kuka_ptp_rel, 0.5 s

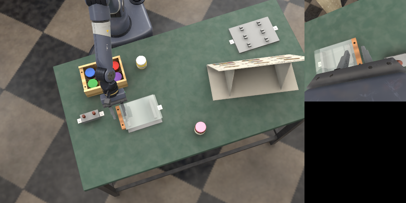R joints 18 32 99 -142 -17 -51, 577 -122 81, 60 0 -80, -1 -100 0, 38. Torso joints 480. Base. Camera 1105 -55 1652, -32 6 -94, 31 95 -5

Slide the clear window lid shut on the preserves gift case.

PTP_REL {A1 -0.08, A2 0.98, A3 0.08, A4 2.13, A5 0.86, A6 -2.17}
